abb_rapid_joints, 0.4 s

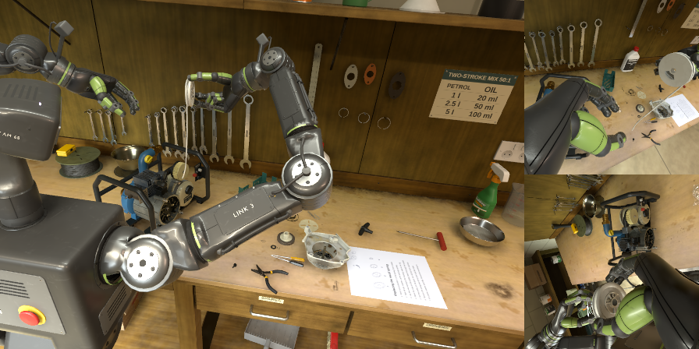R joints -40 122 76 82 158 -80 95, 417 -180 543, -23 97 -1, 55 12 -83, 58, tips 15 8 124, 24 78 125, 6 84 126, -10 43 56, -22 41 51. L joints 155 38 -108 109 -48 46 -97, 355 -24 492, -17 -74 -65, -98 13 12, 32, tips 15 -24 125, 23 -70 126, 6 -70 125, -10 -40 66, -21 -39 60. Torso joints 470. Camera -355 -447 770, 86 9 -50, 14 -99 7
T_ROB_R: MoveAbsJ [-40.1,121.6,75.6,82.0,157.6,-80.0,95.4], vmax, fine, tool0;
T_ROB_R: g_MoveTo 58.3;
T_ROB_R: Set_thumb [14.6,7.6,124.3];
T_ROB_R: Set_index [23.8,78.1,124.9];
T_ROB_R: Set_middle [5.8,83.8,125.8];
T_ROB_R: Set_ring [-10.0,43.2,55.7];
T_ROB_R: Set_little [-22.0,41.4,50.8];
T_ROB_L: MoveAbsJ [154.8,38.4,-108.4,108.9,-47.8,45.7,-97.4], vmax, fine, tool0;
T_ROB_L: g_MoveTo 31.7;
T_ROB_L: Set_thumb [15.4,-23.7,124.6];
T_ROB_L: Set_index [23.2,-70.2,125.5];
T_ROB_L: Set_middle [6.4,-70.4,125.0];
T_ROB_L: Set_ring [-9.9,-40.3,65.9];
T_ROB_L: Set_little [-21.2,-39.0,59.5];
Set_torso [470.0];

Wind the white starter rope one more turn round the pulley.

T_ROB_R: MoveAbsJ [-36.4,110.2,72.3,86.8,152.3,-83.2,95.3], vmax, fine, tool0;
T_ROB_R: g_MoveTo 43.4;
T_ROB_R: Set_thumb [15.1,17.7,124.1];
T_ROB_R: Set_index [23.4,75.7,124.7];
T_ROB_R: Set_middle [5.8,76.0,124.7];
T_ROB_R: Set_ring [-10.3,42.6,56.0];
T_ROB_R: Set_little [-21.7,41.4,50.8];
T_ROB_L: g_MoveTo 32.2;
T_ROB_L: Set_thumb [15.3,-23.7,124.6];
T_ROB_L: Set_index [23.2,-70.4,125.6];
T_ROB_L: Set_middle [6.3,-70.6,124.9];
T_ROB_L: Set_ring [-10.0,-39.9,65.6];
T_ROB_L: Set_little [-20.9,-38.9,59.6];
